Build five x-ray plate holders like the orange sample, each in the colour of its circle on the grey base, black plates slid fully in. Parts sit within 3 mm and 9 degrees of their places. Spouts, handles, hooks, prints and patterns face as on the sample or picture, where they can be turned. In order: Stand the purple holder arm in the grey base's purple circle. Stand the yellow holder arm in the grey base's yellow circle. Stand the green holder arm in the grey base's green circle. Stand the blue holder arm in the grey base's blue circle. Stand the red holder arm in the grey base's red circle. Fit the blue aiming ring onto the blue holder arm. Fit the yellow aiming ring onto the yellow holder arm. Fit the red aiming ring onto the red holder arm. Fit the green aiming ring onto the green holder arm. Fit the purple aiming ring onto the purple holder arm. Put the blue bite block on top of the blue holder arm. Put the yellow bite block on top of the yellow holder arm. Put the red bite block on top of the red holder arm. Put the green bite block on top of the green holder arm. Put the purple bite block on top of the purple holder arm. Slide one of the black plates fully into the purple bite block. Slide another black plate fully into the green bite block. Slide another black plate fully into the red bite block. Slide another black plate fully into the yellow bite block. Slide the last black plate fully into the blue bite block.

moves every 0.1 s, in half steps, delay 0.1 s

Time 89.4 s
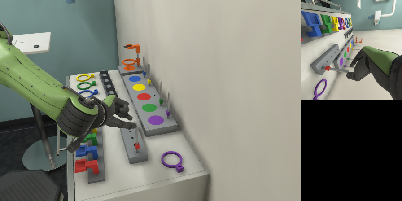C533 R487609390572563530465495594010t515529624i516565625m507543574r490540566e407547384

hold
R500500500
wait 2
R500504500e501508502
R500518500e501522502
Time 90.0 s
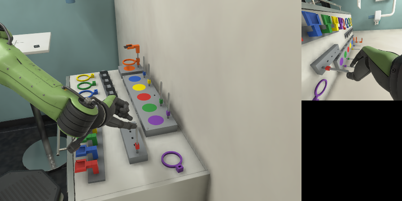C533 R487610390572563530465495594010t515529624i516565625m507543574r490540566e407547384

R500532500e500534500
R500544500e499542498
R500554500e497548500
R500552500e497548500
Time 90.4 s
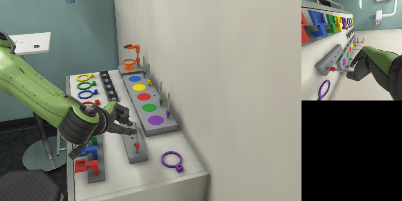C533 R487616390572563530465495594010t515529624i516565625m507543574r490540566e407554384

R502546499e500544500
R503540500e501542502
R503530500e504538502
R500514500e504524502
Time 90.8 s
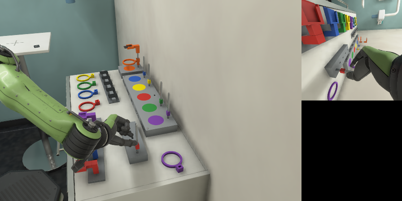C533 R487628390572563530465495594010t515529624i516565625m507543574r490540566e407566384

hold
hold
hold
hold
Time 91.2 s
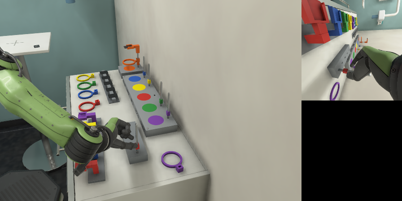C533 R487629390572563530465495593010t515529624i516565625m507543574r490540566e408567384

R500500500
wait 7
R501504502
R505510504499502498500
R508516504498506497500
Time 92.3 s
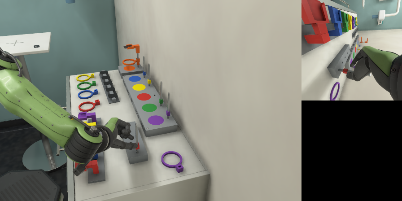C533 R487629390572563530465495594010t515529624i516565625m507543574r490540566e407567384

R511520505495508496500t500504500i500497500
R509518506496506498500t500505500i500496500
R507512503496504498500i500496500
R504506502499502498500t500504500i500496500
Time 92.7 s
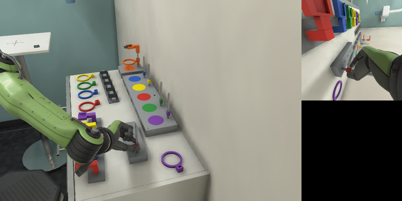C533 R489633391574562525469499595006t515532624i516562625m507543574r490540566e407568384

Rt500504500i501496500
R500500500t500501500i500499500
Rt501505498i501496498m500500499r500500499
Rt501509497i501491497m500500497r500500497
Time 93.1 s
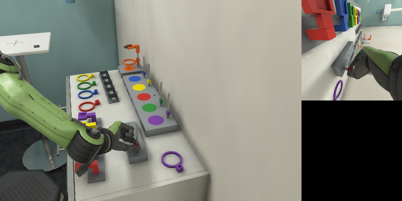C533 R490633391575562524470499595003t515534625i516560626m507543574r490540566e407568384

Rt501510497
Ri501491497m500500497r500500497
Rm500500497r500500497
R500498500m500500497
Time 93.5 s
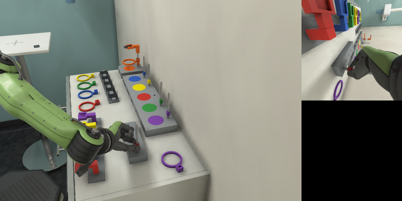C533 R490633391575562524470499595001t515535624i516559625m507543571r490540563e407568384

R500488500m500500497r500500497e500490500
R500474500e500474500
R498462501m500500497r500501497e500462500
R498460501e500460500
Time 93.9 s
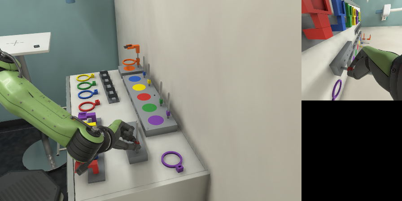C533 R490631391575562524470499595001t515535624i516559625m507544568r490540559e407566384

R498472501m500500497r500501498e500470500
R498488501e500486500
hold
Rm500501498r500502499
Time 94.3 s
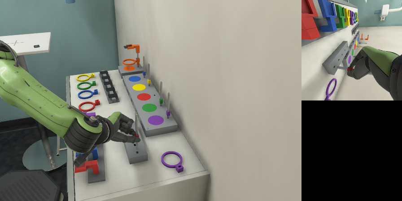C533 R490625391575562524470499595002t515535624i516559625m507544564r490541557e407559384

hold
hold
R502484499501498502500
R503470498502496503500
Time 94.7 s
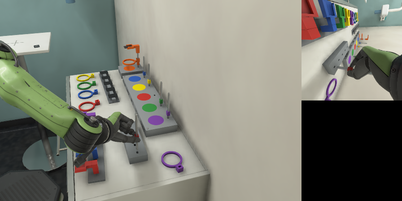C533 R490625391575562524470499595002t515535624i516559625m507545563r490543556e407560384

R502464499502496503500
R500466497504496502500
R500478500504496502500
R500494500501498502500
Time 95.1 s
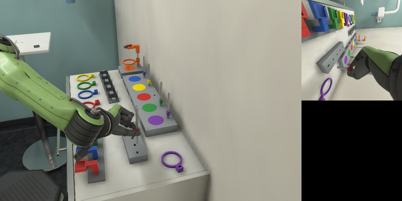C533 R490617391572563528467496594002t515535624i516559625m507545562r490543556e409556385

hold
hold
B500500501
B500500510
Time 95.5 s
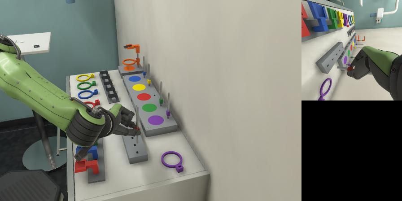C533 R490617391572563528466496594002t515535624i516559625m507545562r490543556e409557385

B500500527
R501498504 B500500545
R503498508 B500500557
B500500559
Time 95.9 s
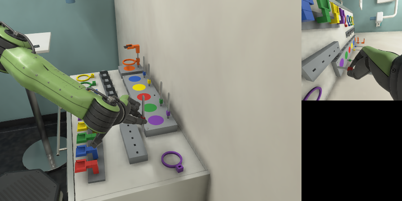C533 R496617408569563535458496590002t515535624i516559625m507545562r490543556e414557392

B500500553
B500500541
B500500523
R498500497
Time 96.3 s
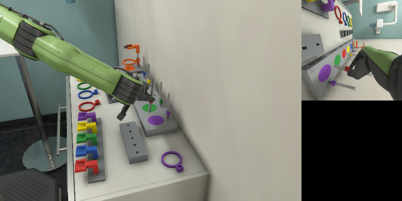C533 R501617437563563545445496583000t516538623i516556624m507545562r490543556e423556410

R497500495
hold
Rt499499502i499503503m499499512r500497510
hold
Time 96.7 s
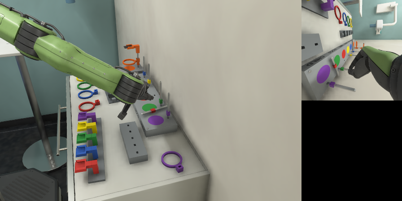C533 R501617437563563545445496583000t516541623i517554623m507544563r490543556e423557412

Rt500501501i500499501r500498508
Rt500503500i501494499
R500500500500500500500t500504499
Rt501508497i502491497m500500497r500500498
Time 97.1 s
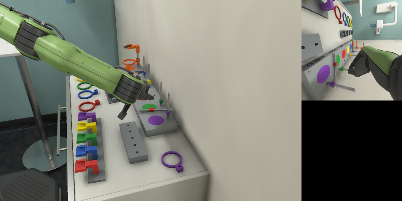C533 R501617437563563545445496583000t515541624i516553626m506543574r490540566e423557412

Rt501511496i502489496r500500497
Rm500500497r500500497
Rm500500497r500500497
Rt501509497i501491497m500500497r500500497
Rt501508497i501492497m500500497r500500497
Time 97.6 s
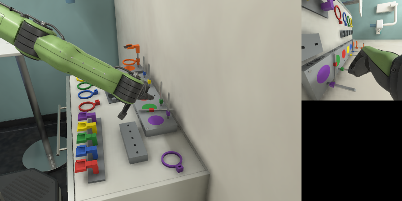C533 R501617437563563545445496583000t515542624i517552625m506544570r490540562e423557412

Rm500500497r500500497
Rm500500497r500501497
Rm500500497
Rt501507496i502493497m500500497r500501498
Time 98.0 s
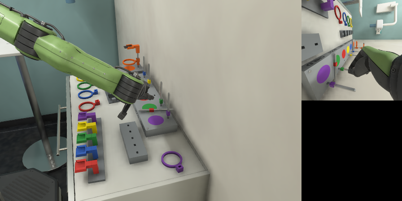C533 R501617437563563545445496583000t515542624i517552625m506544566r490541558e423557412

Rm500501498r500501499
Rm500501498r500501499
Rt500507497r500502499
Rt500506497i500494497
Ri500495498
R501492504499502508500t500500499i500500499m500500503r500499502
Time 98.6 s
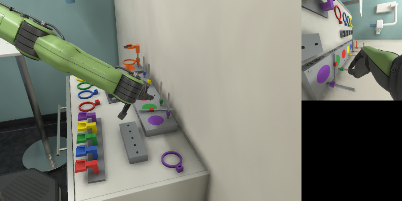C533 R501617437563563545445496583000t515541623i518552625m506545563r490543556e423557412

R501484509495506518500t500490501i499510502m500499507r500497506
R504476512493508525500t499484501i498517502r500498506
R502472513490510531500i498516501m500499508r500498507
R501470516490512534500t500492501r500499505
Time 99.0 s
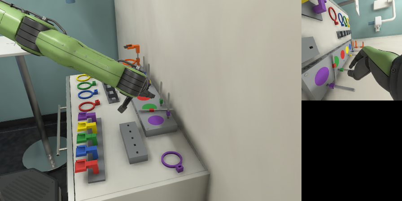C533 R501615438557571541449492585005t515533623i517561626m506544569r490541561e425553413

R503470518488514532500t501498501i499503500
R503472518487514531500
R503472518486516529500t500501500
R504472517485518527500t500501500
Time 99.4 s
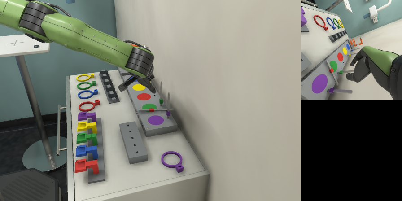C533 R501609441541587529460489591016t515525624i515570626m506543574r490540566e428545417

R504474517485518527500t500501500
R503474518484520526500t500501500
R504476517484520523500
R503480515487518519500
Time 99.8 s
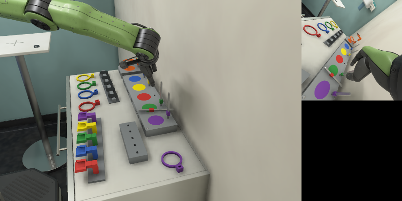C533 R501604444525596514475493597015t515526624i515570626m506543574r490540566e431538422

R502486510489516515500
R502492506t500501500
hold
hold
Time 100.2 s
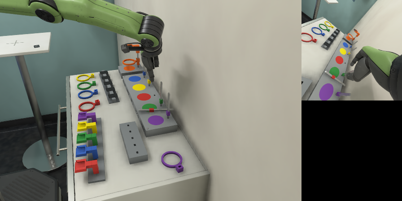C533 R502601447515599503486499599014t515527624i515570626m506543574r490540566e433534427

R499500498500500500500
R498508501e500508500
R498520501e500522500
R500534500e500536500
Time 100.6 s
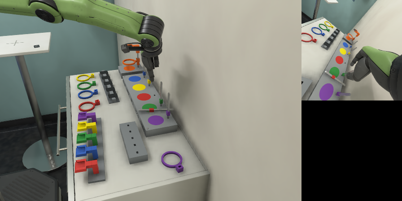C533 R502601447515599503486499599014t515528624i515570626m506543574r490540566e433535427

R502546499e499544498
R500556500e498548497
R500552500e499546498
R500546500e499544498
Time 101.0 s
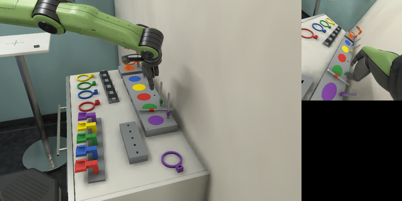C533 R502611447515599503486499599014t515528624i515570626m506543574r490540566e433544427

R500544500e500544500
R500544500e500544500
R500544500e500544500
R500544500e500544500
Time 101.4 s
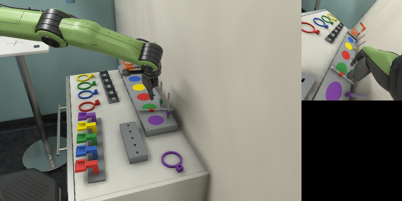C533 R501622446515599503486499599014t515528624i515570626m506543574r490540566e433554427

R501542502e500544500
R501532502e501542502
R500518500e501528502
hold
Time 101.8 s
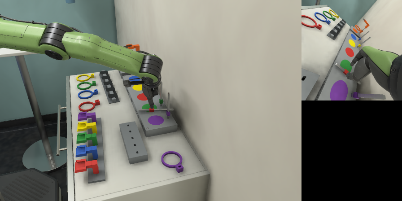C533 R502631447515599504486499599014t515528624i515570626m506543574r490540566e433565427

hold
R498500501
hold
hold
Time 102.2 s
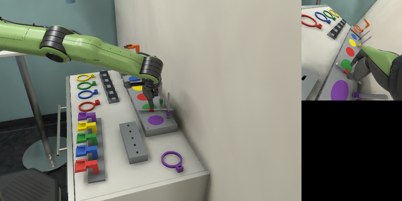C533 R502631447515599503486499599014t515528624i515570626m506543574r490540566e433565427

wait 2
R500504500
R500508500
R500514500500502497500
R500518500
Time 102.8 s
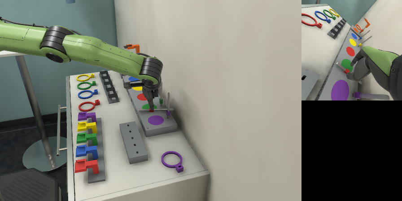C533 R502632447515599503486499599014t515528624i515570626m506543574r490540566e433565427

R500518500500502497500
R501518502498502497500
R501514502498502497500
R501510502
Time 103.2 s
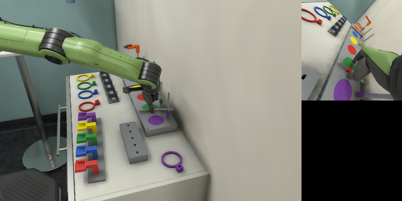C533 R502636446517598503488499599014t515528624i515570626m506543574r490540566e433566426

hold
Ri500499500
R502506499
Rt500504500i500495500
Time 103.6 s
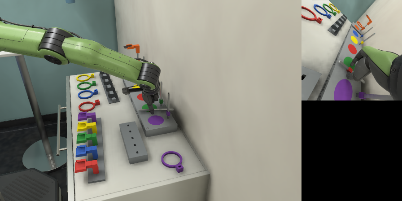C533 R502637447518598503488500599014t515527624i515569626m506543574r490540566e433566425

Ri500496500
Rt500504500i500495500
Rt500503500i501494500
Rt500503500
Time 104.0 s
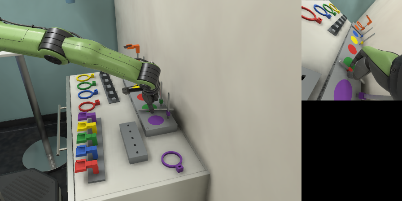C533 R502637447518598503488499599009t515532624i515568627m506543574r490540566e433566425

Rt500503500i501493499
Rt500503500i501492499
Rt500503500i501492499
Rt500504500
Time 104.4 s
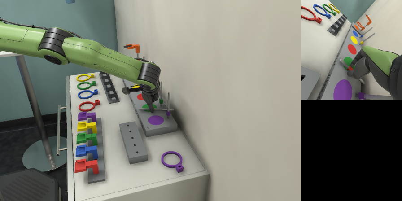C533 R502637447518598503488499599003t516535624i516564627m506543574r490540566e433566425

Ri501493499
Rt500502499i501493498
Rt500506497i501489496m500500498r500501498
Rt500509496i502486495m500500497r500500497
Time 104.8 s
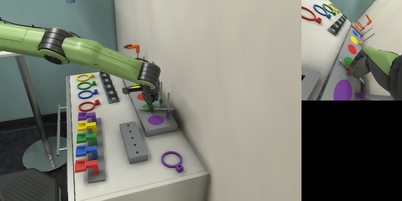C533 R502637447518598503488499599001t515536624i516561626m506543573r490540565e433566425

Rt501510497i502488496m500500497r500500497
Rm500500497r500500497
Rm500500497r500500497
Rm500500497r500500497
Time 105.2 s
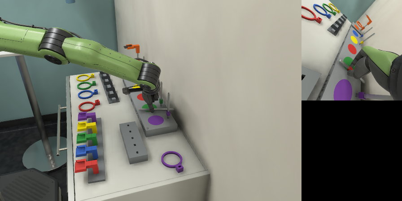C533 R502637447518598503488500599001t515536624i516560626m506544570r490540562e433566425

hold
Ri502488497m500500497r500501497
hold
Rm500500497
Rm500500497r500501499
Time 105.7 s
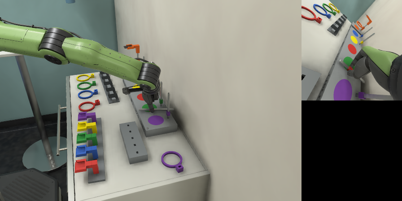C533 R502637447518598503488500599001t515536624i516560626m506544566r490541558e433566425

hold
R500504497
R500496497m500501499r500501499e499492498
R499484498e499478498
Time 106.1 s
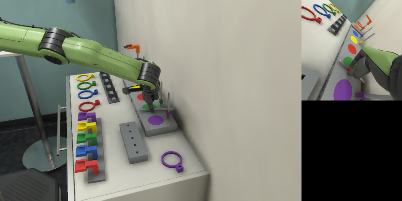C533 R502637447518598503488500599001t515536624i516560626m506544563r490542557e433566425

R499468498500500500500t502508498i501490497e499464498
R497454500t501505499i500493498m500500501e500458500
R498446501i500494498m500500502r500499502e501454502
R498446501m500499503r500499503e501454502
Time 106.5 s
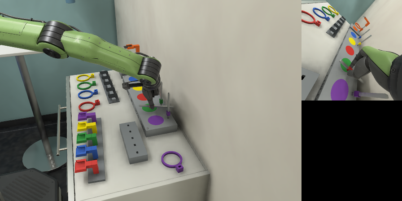C533 R502630446518598503489500599002t516535625i516559626m506545563r490543556e433560425

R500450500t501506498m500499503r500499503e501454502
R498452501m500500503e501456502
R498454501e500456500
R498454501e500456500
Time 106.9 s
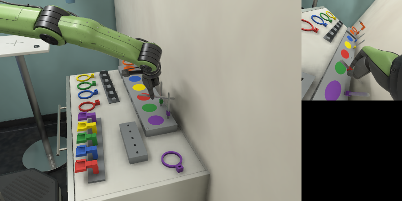C533 R502619446518598503488499599002t516535624i515560626m506544566r490542559e433549426

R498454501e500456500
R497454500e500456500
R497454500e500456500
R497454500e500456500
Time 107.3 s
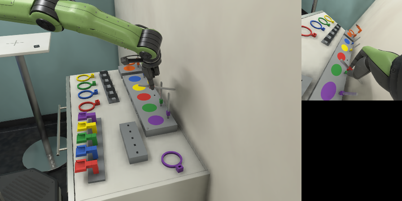C533 R502608446518598503488499599002t516535624i515560626m506544567r490542559e433537426

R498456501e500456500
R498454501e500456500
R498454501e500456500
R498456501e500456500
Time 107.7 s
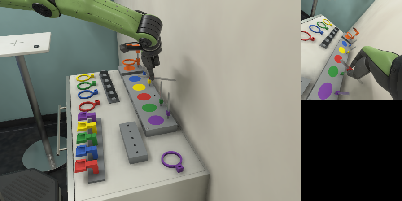C533 R502598447518598503488499599002t516535624i515560626m506544567r490542559e433527426

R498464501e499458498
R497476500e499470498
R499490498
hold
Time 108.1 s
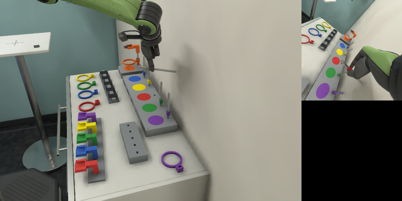C533 R502592447518598502489500599002t516535624i515560626m506544567r490542559e433521425

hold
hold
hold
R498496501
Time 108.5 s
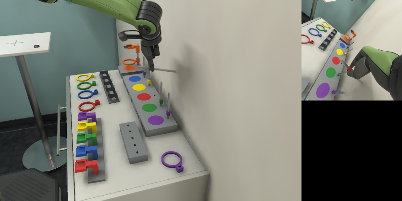C533 R502592446518598502489500599002t516535624i515560626m506544567r490542559e432521425

B500500496
B500500488
B500500483
B500500488
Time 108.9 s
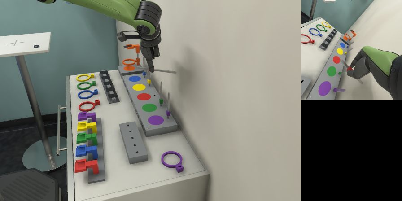C533 R502591443518598502491500600002t516535624i515560626m506544567r490542559e432520424

hold
hold
hold
R493478505503502508500 B500500500
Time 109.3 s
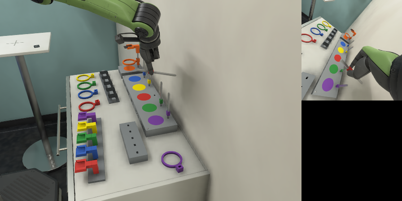C533 R502591439518598502492500600002t516535624i515560626m506544567r490542559e431520421

R483456504508504519500
R471446508509504528500
R459450511508502533500
R450462515508500536500t499507498r500500501
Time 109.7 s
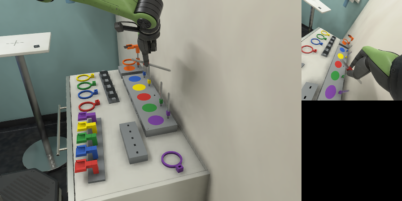C533 R495582441500600508495492600002t516535624i515560626m506544567r490542559e432519422

R445476516506498537500t499508497i501493498
R443488516503498539500t500509497i501492498m500500499r500500499
R440500515500496539500t501508498i501493498m500500498
R438514516497498538500t501505499i501494499m500500499r500500499
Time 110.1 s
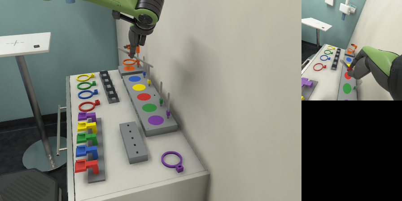C533 R484578444475596510497489599002t515535624i515560626m506544567r490542559e432518423

R440530519496500537500r500500501
R448556519491506528500i501494498m500500501
R458580517487512519500t501506498
R473592514483518507500t501508498i501493498
